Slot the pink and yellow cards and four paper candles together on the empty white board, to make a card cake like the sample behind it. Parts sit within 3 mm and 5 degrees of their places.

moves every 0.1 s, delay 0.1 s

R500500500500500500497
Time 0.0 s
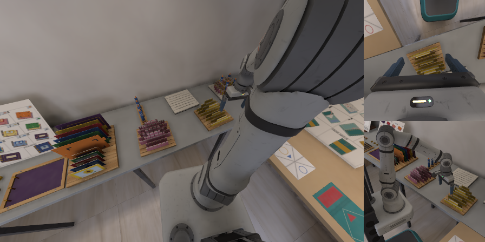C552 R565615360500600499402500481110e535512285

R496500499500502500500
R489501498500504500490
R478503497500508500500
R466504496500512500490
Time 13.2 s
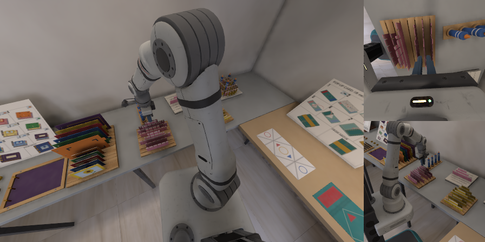C552 R454638360500600499465501594010e502521306

R500515500
R500513500
R500510499
R500506499
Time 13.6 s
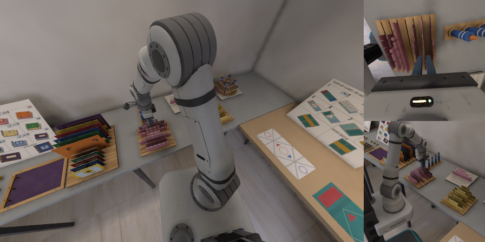C552 R454644359501600499466501594010e499523308

hold
hold
R500500500500500500490
hold
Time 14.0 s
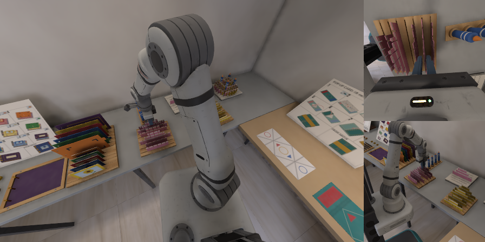C552 R454645359500600499466501594010e499523309

hold
hold
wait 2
R500491500
R500480500
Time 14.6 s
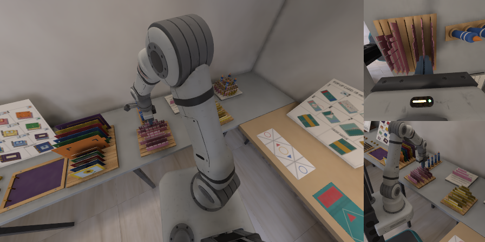C552 R454646359500600499466501594001e499523309

R500466500
R501457501
R504453506
R509454514500499500500
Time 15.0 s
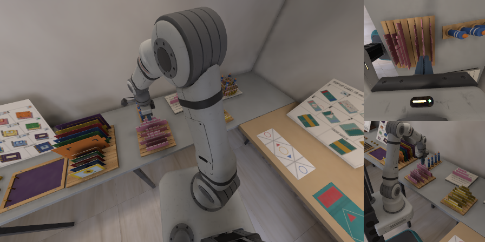C552 R454634360500600499466501594001e503520304

R516466529
R523478542500498499500
R528489550500497499500
R529493552501497499500
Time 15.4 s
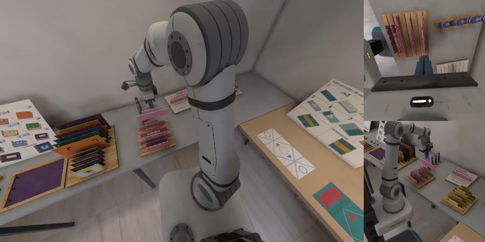C552 R460619370500600499464501593001e508518303

R529495552501498499500
R529496552501498499500
R529496552501497499500
R530495552501497499500
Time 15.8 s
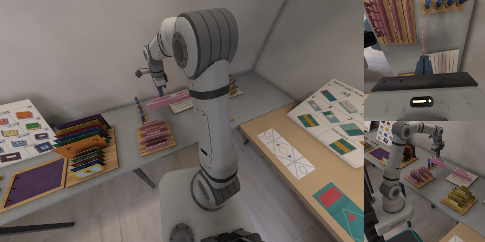C552 R472617391501600500461501592001e510522314

R530494551501497498500
R529495552
R529495552501498499500
R528497551501497499500
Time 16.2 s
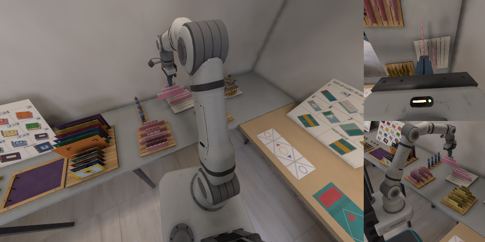C552 R484614412503600500457501590001e511529328

R527505547501497499500
R523515541501498499500
R515529527
R507538513
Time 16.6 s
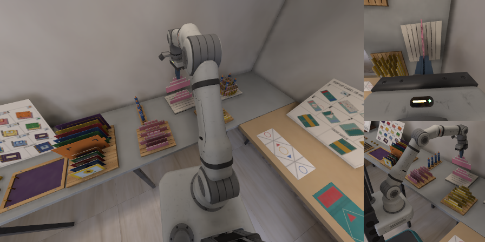C552 R495616431504600501454501589001e514540342

R502543503
R501541501
R500534500
R499524499
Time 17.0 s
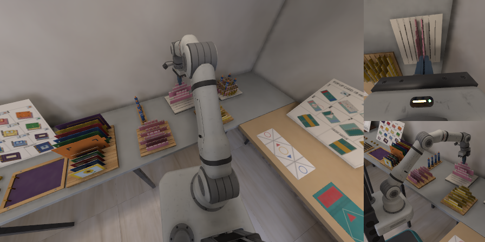C552 R497633435504600501454501589001e514546348

R500512499
R500504500
hold
hold
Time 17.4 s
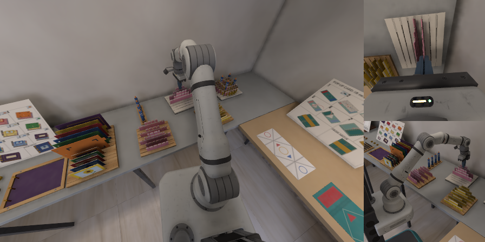C552 R497639435504600501454501589001e513548349

hold
R500502500
R500505500
R500507500
R499507500
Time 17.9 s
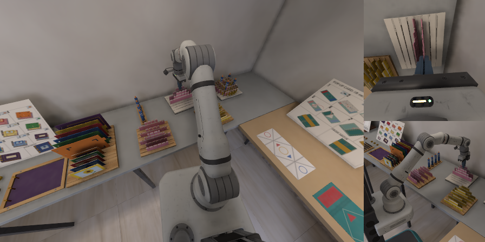C552 R497640435504600501454501589001e513548349

R498506499
R497505499
R498504499
R500505499
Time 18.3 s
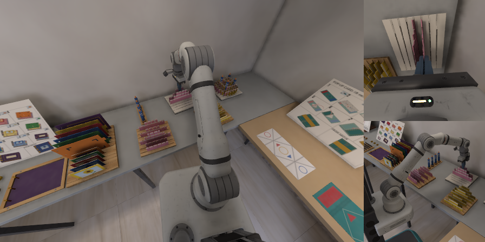C552 R496643435504600502454501589001e513549350

R501505500499500501500
R502505500499500503500
R502504501499500503500
R502503500499500503500
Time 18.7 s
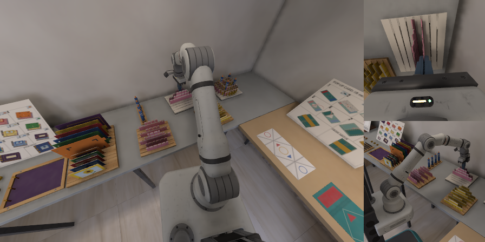C552 R497645435502600501454500589001e513550350

R501502500
R501501500
hold
hold
R500500500500500500510
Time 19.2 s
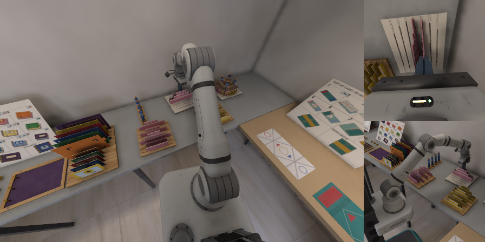C552 R497645435500600500454500589001e514550351

R500500500500500500509
hold
hold
hold
hold
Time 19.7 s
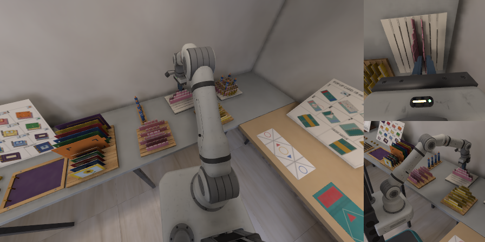C552 R497646435500600500454500589010e514551351

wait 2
R500492500
R500483499
R499469497
R497461493
R492464480
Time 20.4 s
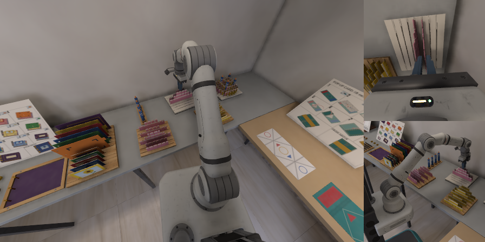C552 R497639434500600500454500589010e514548349

R487474464500501500500
R482487453500502500500
R481496448499502500500
R480501447499502500500
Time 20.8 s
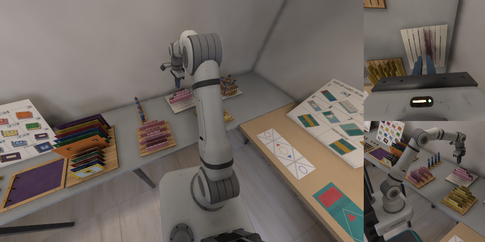C552 R492628422500600501455499589010e514537338

R480502447500502500500
R480501447500502500500
R480502447499502500500
R480502447499502500500
